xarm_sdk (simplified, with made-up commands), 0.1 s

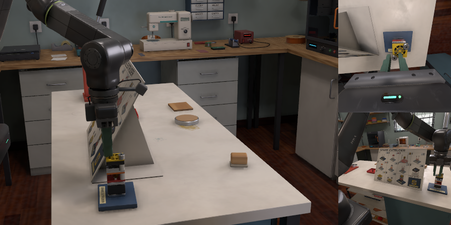R 504 -408 126, 0 0 -100, 7 -100 0, 21. Base. Camera 504 -1413 519, 14 95 -29, 99 -15 -2
arm.set_servo_cartesian([503.5, -407.5, 126.0, 179.9, 0.0, 3.9])
arm.set_gripper_position(162)
base.move(0.0, 0.0, 0.0)

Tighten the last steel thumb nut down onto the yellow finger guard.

arm.set_servo_cartesian([503.3, -407.7, 125.8, 179.9, 0.0, 32.9])
base.move(0.0, -0.1, 0.0)
